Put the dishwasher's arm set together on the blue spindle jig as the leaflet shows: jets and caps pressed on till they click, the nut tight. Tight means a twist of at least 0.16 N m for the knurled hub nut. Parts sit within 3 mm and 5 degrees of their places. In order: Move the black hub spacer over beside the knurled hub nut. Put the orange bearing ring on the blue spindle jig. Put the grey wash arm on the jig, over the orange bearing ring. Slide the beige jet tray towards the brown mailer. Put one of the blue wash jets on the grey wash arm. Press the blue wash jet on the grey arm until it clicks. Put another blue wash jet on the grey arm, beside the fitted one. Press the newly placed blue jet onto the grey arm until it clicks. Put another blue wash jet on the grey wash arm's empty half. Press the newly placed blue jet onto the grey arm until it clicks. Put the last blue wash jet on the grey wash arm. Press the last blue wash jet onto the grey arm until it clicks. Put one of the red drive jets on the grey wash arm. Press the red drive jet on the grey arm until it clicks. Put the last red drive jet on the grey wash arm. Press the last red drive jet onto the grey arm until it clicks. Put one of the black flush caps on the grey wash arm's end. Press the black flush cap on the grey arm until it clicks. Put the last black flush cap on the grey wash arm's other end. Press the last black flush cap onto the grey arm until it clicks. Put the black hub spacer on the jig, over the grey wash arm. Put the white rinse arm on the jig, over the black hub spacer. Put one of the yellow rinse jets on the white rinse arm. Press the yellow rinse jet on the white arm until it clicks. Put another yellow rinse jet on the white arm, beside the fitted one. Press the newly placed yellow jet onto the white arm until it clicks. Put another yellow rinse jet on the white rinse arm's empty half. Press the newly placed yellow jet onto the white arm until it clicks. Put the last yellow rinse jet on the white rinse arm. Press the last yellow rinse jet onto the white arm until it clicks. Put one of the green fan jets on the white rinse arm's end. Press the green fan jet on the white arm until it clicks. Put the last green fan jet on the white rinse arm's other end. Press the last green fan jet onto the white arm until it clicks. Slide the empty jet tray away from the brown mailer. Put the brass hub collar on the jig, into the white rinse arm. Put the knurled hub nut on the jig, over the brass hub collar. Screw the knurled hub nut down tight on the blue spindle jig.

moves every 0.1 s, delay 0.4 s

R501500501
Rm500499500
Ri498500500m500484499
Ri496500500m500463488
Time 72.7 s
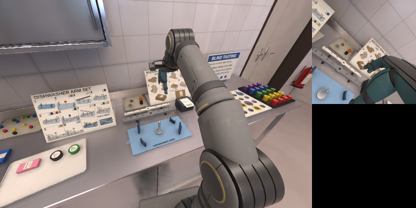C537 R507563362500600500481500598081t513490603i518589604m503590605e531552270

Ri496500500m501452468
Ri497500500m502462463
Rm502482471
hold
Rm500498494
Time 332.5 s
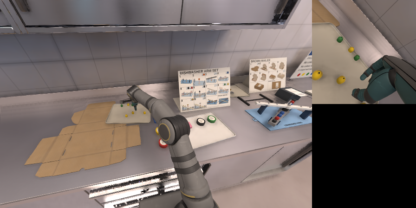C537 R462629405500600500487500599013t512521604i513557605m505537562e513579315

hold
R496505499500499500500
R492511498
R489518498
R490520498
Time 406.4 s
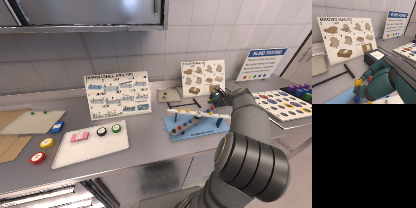C537 R579598380455576547572500569005t513527604i513552605m505537555e539553275

R522514489t501507498i501492498m500501499
R511507495t500505499i500495499
R503502498500501499500
Rm500500501
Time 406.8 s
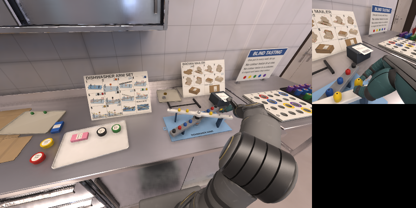C537 R595608371461576552580500560005t513527604i513553605m505537555e542554274

hold
hold
R496502507t501504499
R492504512501500499500i501496499
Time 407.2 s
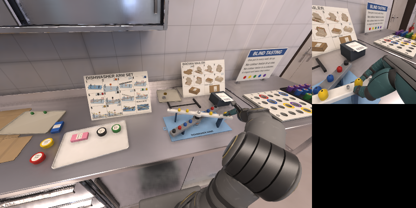C537 R600611369463577553582500557005t513528604i513553605m505538554e544554275

R489507516501500498500t500503499m500500501
R489509515501500498500
R492511511
R496512506t500504499
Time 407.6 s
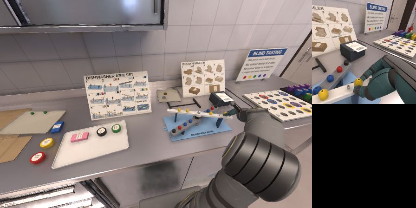C537 R599611370463577553582500557005t513528604i513553605m505537555e544554275

R499509502t500506499i500494499
hold
Rt501506498
Rt501505498i501495498
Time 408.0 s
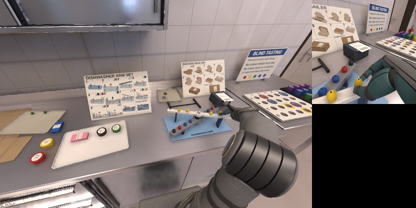C537 R596614374465577553582498557006t513527604i513553605m505537556e544554276

Rt501504499
Ri501496499
Rt500502500i500498500
R500500501500499500500t500501500i500500501
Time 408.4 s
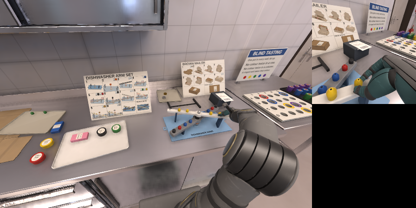C537 R596616375465577554582498557005t513528604i513552606m505537556e545555277

Rt500499500i500501500
Rt500499500i500501500
R500496501t500498499i500502499
R500488502499501502500t500497500i499503500
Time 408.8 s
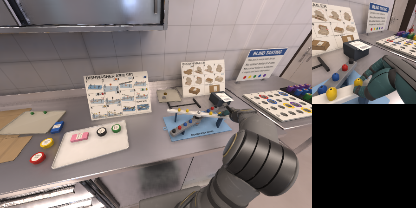C537 R596616375465577554582498557006t513527605i513553606m505537556e545555277

R500485502t500495500i500505500m500500502
R500489502499500502500t500496500i500503500m500499503
Rt500505500i501493500m500499506
Rt500506500i500493500
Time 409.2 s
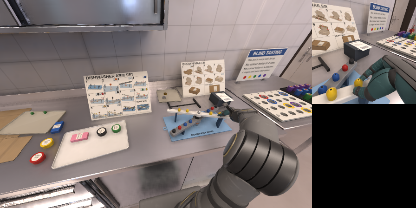C537 R596616375464577553582498558008t513525604i513554606m505537556e545555277

Ri500493499
Rt500505500i500494499
Rt500504500
Rt500501500i500499500
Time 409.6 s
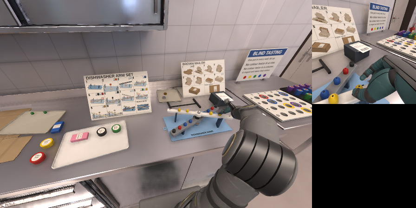C537 R596612375463576553582500558007t513525605i513553606m505536561e545555277

Rt501505498i501495498m500500499
R500502501t500502500i500499500m500501500
R500504501t500504499i500497499
R499507501t500506498i501495498m500500498
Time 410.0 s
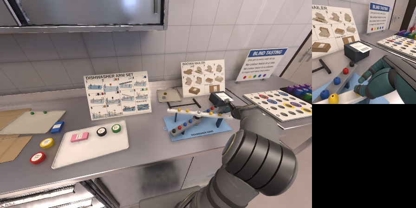C537 R596612375463576553582500558000t513530605i513548605m505536562e545555277

R500508500t501510496i502490496m500500497
R500510500t500504499i501496499
R500511501m500500497
R499510501499500500500m500500497
hold
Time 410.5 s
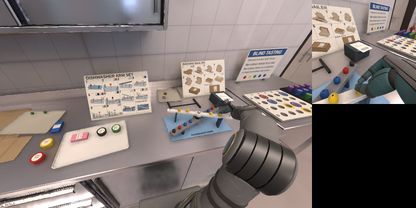C537 R596613375463576553582500558000t514533604i514545604m505537561e545555277

hold
hold
R499501502
R499494502
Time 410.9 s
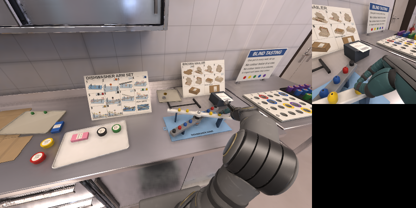C537 R596614375463576554582499557000t515533604i515545605m506537558e545555277

R494486505
R488480509
R475479517t499499500i499501500m500500501
R464481524t499492501i498508501m500500504
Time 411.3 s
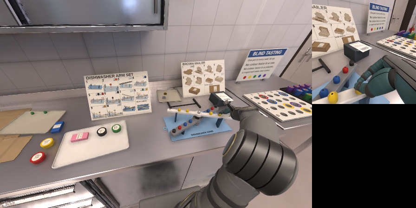C537 R596614375463576553582499557000t515533604i515545605m506537557e545555277

R455483530t499487501i498513501m500500505
R453485531i499512501
R458486528
R466489522501500500500m500500501
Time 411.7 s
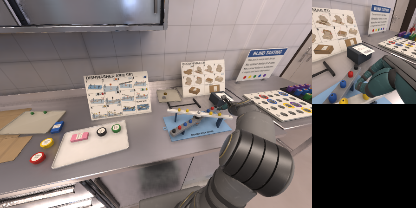C537 R589607380463577553582500558000t513533604i514546605m506537558e542554276

R479493514
hold
hold
hold
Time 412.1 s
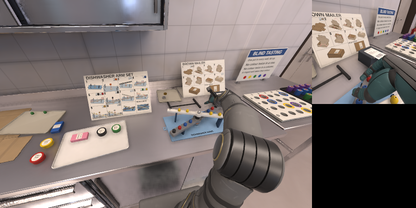C537 R576603388463577552582500558013t513522605i513557605m506537562e540554277

hold
B500501500
B500505500
B501510500
B501515500
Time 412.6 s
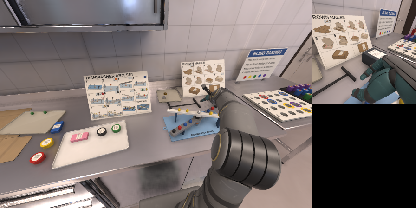C537 R572602391463576553582499558013t513521605i513557606m506537562e539554278

B501521501
B501526501
B501531500
B502536500
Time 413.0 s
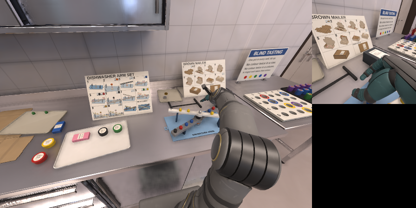C537 R572602391463576553582500558013t513521605i513557606m506537562e539554278

B502541501
B502545501
B502550501
B502554501
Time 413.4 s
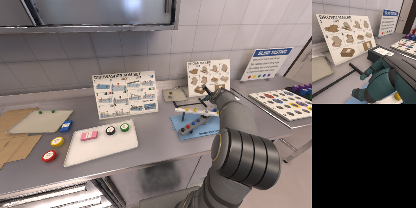C537 R572602391463576553582500558013t513521605i513557606m506537562e539554278

B503557501
B503560501
B503563501
B503566501
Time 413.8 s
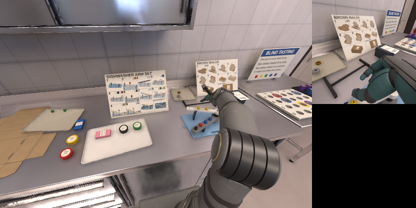C537 R572602391463576553582499558013t513521605i513557606m506537562e539554278

B503569501
B503571502
B503572502
B504573501
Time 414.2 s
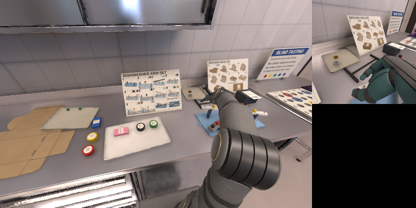C537 R572602391463576553582499558013t513521605i513557606m506537562e539554278

B504574501
B503575501
B503575501
B504575502
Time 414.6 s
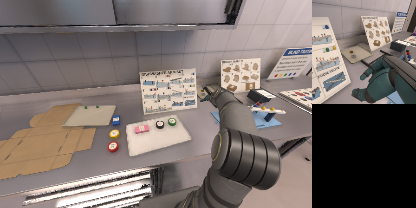C537 R572602391463576553582499558013t513521605i513557606m506537562e539554278

R500500501 B504574502
B503573501
B503571501
B503569501
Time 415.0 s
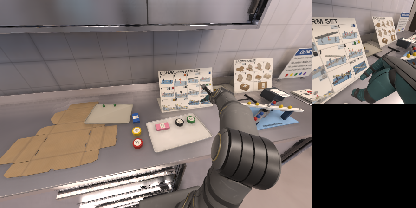C537 R572601391463576553582499558013t513521605i513557606m506537562e543554279

B503567501
B503564501
B503561501
B503558501
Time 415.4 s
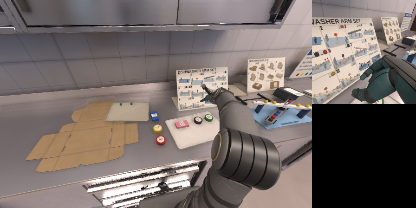C537 R572601391463576553582499558013t513521605i513557606m506537562e539554278

B503555501
B502551501
B502547501
B502542501
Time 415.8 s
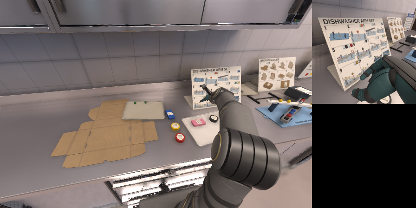C537 R572602391463576553582499558013t513521605i513557606m506537562e542554278

B502537501
B501533501
B501528501
B501523500
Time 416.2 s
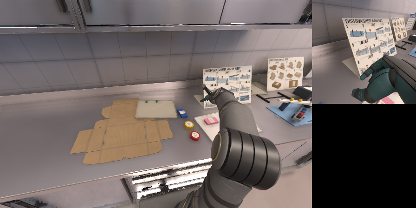C537 R572601391463576553582499558013t513521605i513557606m506537562e539554278

B501517500
B501512500
B500507500
hold
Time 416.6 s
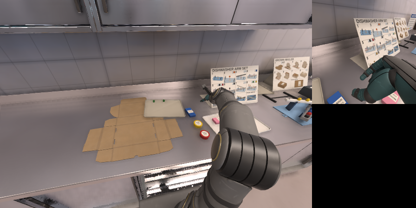C537 R572601391463576553582499558013t513521605i513557606m506537562e539554278

hold
hold
hold
R491505508500501500500
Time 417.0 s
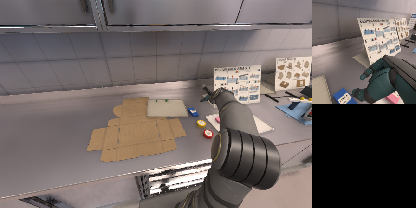C537 R572601391463576553582499558013t513521605i513557606m506537562e539554278

R481512516501503500500
R469520526501506501500
R461526533501508501500
R455528538502510501500
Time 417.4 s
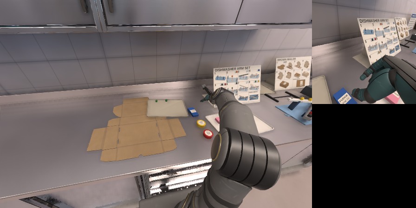C537 R572602391463576553582499558013t513521605i513557606m506537562e539554278

R453529539503511501500
R452528540504512501500
R452528539504512501500
R452528539503512501500
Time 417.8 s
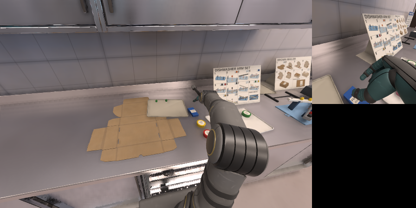C537 R562609399466576556586500552013t513521605i513557606m506537562e539555283

R453528539503512501500
R453529539503512501500
R454529538503511501500
R459526533502509501500
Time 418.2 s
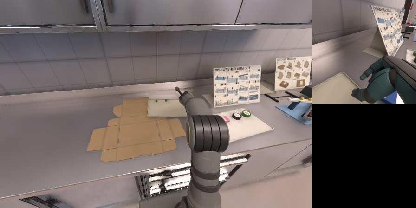C537 R545620414474574563592500538013t513521605i513557606m506537562e527562299

R468521527502506501500
R480513517
R491506508501502500500
hold
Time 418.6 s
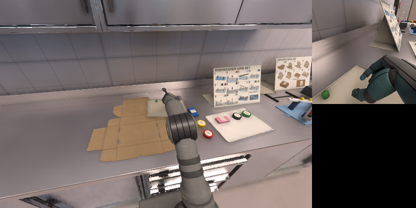C537 R530629427482572567597500526013t513521605i513557606m506537562e517574312

hold
R500500500
hold
R499501505
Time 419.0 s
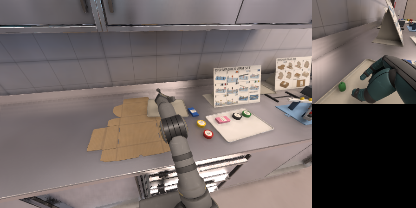C537 R525632432484571569597500523013t513521605i513557606m506537562e515580316

R498502515
R496506524
R494510531
R495514528501499501500
R497518518
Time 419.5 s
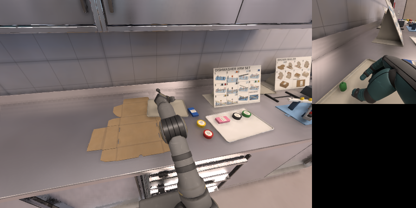C537 R524633433484571569597500523013t513521605i513557606m506537562e514581317

R499516509t500506500i500494500
R500510503
Rt500506500i500494500
Rt500505499i500495499
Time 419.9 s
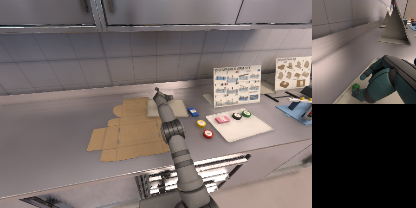C537 R522636442484571569597500523013t513521605i513557606m506537562e516593324

Rt500509497i501492497m500500498
Rt501512496i502489496m500500497
Rt501510497i502491497
Rt501511497i502489497m500500497
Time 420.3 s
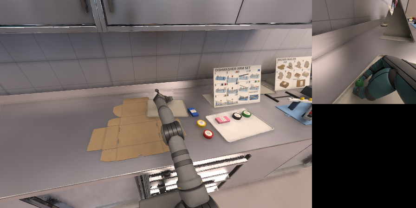C537 R522640443483570569597500524006t513526605i513553606m506537562e516598326

Ri502489496m500500497
hold
R500497500m500500497
R500492500
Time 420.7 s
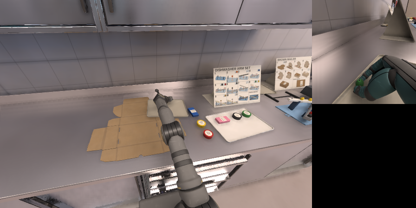C537 R522640443483570569597500524005t513527604i513552605m506537560e516598326

R507483498
R519472495t502512496i501490497m500500498
R534465491
R546462488
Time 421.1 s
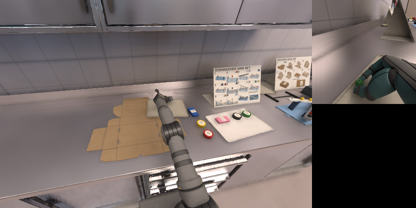C537 R522639443483570569597500524005t513527604i514551605m506537556e517598326

R554463486m500501498
R558463484499500500500
R558464484
R558464484t501509497
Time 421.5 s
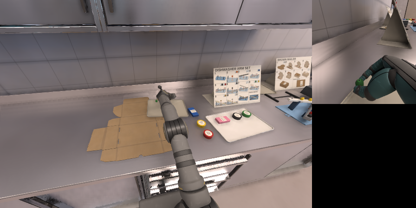C537 R529630441483570569597500524004t513528604i513552605m506537554e519592324

R558464484t500508497i501491497
R559463484t500504499i501495499
R559463484m500499501
R558463485m500499502
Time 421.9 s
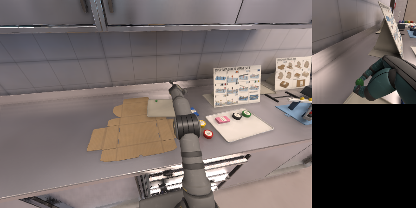C537 R550617436483571569597500524005t513528604i513552605m506538553e529578317

R558464485
R558463485
R559464484
R559463484
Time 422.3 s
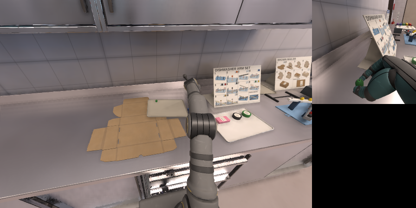C537 R567606431483571569597501524006t513527604i513552605m506538553e536574314

R554466485
R547471487
R534479491
R520489495
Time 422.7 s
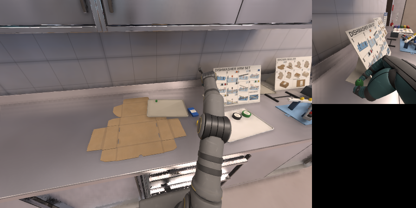C537 R587594426483571569597501524006t513527604i513552605m506537554e546573311

hold
hold
R500499500
hold
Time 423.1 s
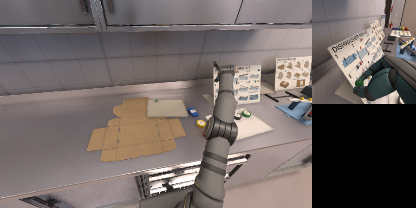C537 R602585422483571568597501524006t513527604i513552605m506537554e554580314

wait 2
B500499500
B500495500
B499489500
B499483500
B499477500
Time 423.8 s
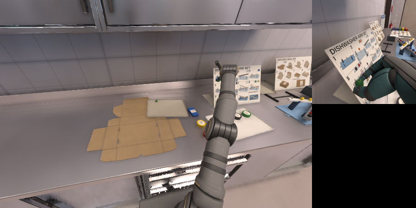C537 R603584421483571569597501524006t513527604i513552605m506537554e556582315

B499471499
B498465499
B498460500
B498456500
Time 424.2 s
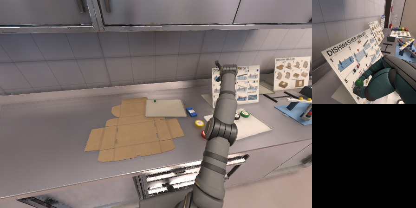C537 R603584421483571569597500524006t513527604i513552605m506537554e556582315

B497451499
B497446499
B497442499
B497439499
